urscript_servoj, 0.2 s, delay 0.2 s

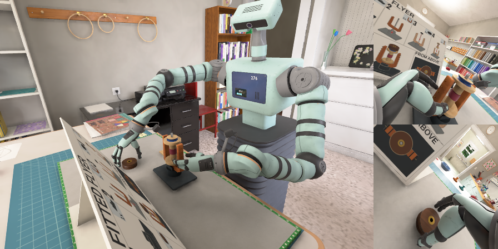R joints 89 36 -87 68 -137 63 -132, 663 -97 39, -1 0 -100, 100 0 -1, 69, tips 13 -2 105, 18 80 106, 4 80 105. L joints 29 23 -4 96 91 -60 52, 562 112 107, 1 -97 -26, -100 -1 0, 23, tips 12 -15 104, 13 -64 105, 5 -36 62. Torso joints 249. Base. Camera 851 541 426, -55 -75 -37, -80 60 -3
servoj([1.5547, 0.6245, -1.5222, 1.1839, -2.3925, 1.0999, -2.3013]) # right
rq_move(36) # right
set_thumb([0.013, -0.002, 0.105]) # right
set_index([0.018, 0.080, 0.106]) # right
set_middle([0.004, 0.080, 0.105]) # right
servoj([0.5005, 0.4062, -0.0633, 1.6808, 1.5885, -1.0390, 0.9149]) # left
rq_move(183) # left
set_thumb([0.012, -0.015, 0.104]) # left
set_index([0.013, -0.064, 0.105]) # left
set_middle([0.005, -0.036, 0.062]) # left
set_torso([0.249])
set_base([0.000, 0.000, 0.0000])

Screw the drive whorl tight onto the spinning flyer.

servoj([1.5376, 0.6144, -1.5268, 1.1741, -2.4062, 1.0822, -2.2846]) # right
rq_move(66) # right
set_thumb([0.013, 0.003, 0.105]) # right
set_index([0.018, 0.078, 0.106]) # right
set_middle([0.004, 0.076, 0.105]) # right
set_middle([0.005, -0.036, 0.061]) # left
set_base([0.000, 0.000, -0.0001])
